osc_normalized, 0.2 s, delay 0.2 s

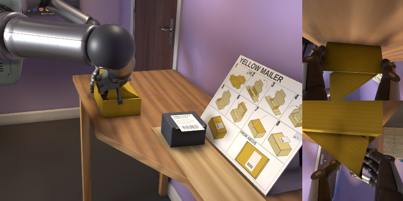R 436 27 941, 10 85 -51, -99 1 -16, 47, tips 0 -34 145, 23 30 147, 0 31 147, -23 30 147. L 466 205 865, 0 -77 -64, 100 0 0, 126, tips 0 84 140, 23 -74 146, 0 -78 144, -23 -79 143. Base. Camera 159 -1180 1386, 31 87 -38, 95 -32 5

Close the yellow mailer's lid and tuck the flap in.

[-0.006, 0.001, -0.006, -0.006, 0.011, 0.000, 0.46, 0.000, 0.000, 0.000, 0.000, 0.010, 0.003, 0.000, -0.010, 0.000, 0.000, -0.007, 0.000, 0.000, 0.000, 0.000, 0.000, 0.000, 0.000, -1.00, 0.000, 0.000, 0.000, 0.000, 0.000, 0.000, 0.000, 0.000, 0.000, 0.000, 0.000, 0.000, 0.000, 0.000, 0.000]
